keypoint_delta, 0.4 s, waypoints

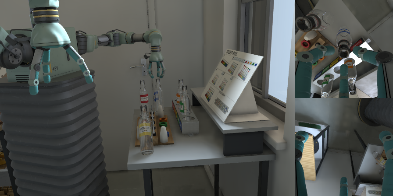R -246 116 641, 0 100 0, 34 0 94, 142, tips 0 -82 147, 71 41 147, -71 41 147. L 42 280 1526, 0 100 0, 23 0 97, 43, tips 0 29 147, 26 -15 146, -26 -14 147. Base. Camera 516, -2 27 96, 100 7 0

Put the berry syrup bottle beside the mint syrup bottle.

R500500500500500500500500500 L500547501499500495501500504t500500500i500500500m500500500 B500500500
